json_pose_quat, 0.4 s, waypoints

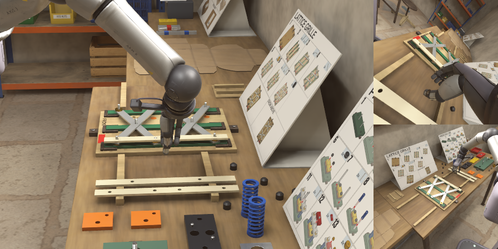R 420 -387 77, -10 4 -99, 29 96 1, 29, tips 13 19 105, 18 60 106, 4 60 105, -10 61 103. Base. Camera 70 -1491 628, 31 86 -40, 94 -33 1
{"arm": {"position": [0.420, -0.387, 0.077], "rotation": [0.052, -0.148, -0.988, -0.011], "gripper": 0.029, "thumb": [0.013, 0.019, 0.105], "index": [0.018, 0.060, 0.106], "middle": [0.004, 0.060, 0.105], "ring": [-0.010, 0.061, 0.103]}, "base": [0.000, 0.000, 0.000]}

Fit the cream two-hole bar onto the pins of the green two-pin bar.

{"arm": {"position": [0.403, -0.438, 0.062], "rotation": [0.053, -0.153, -0.987, -0.005], "ring": [-0.010, 0.061, 0.102]}}
